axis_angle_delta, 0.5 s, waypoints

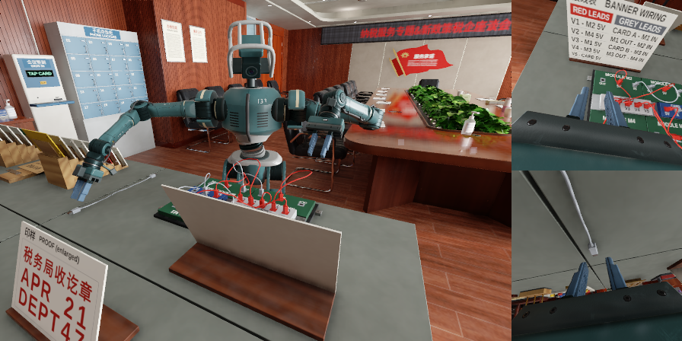R 486 -618 59, 58 -21 -79, 33 94 -1, 33. L 480 271 268, 66 -29 -70, -40 -92 0, 30. Base. Camera 1227 173 512, -92 -12 -38, -12 99 -1

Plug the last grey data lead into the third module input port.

right position: 1.2 -0.7 -4.3; rotation: -0.35 -0.87 -0.34 11.5
left position: 0.0 0.0 0.0
base: 0.0 0.0 0.0
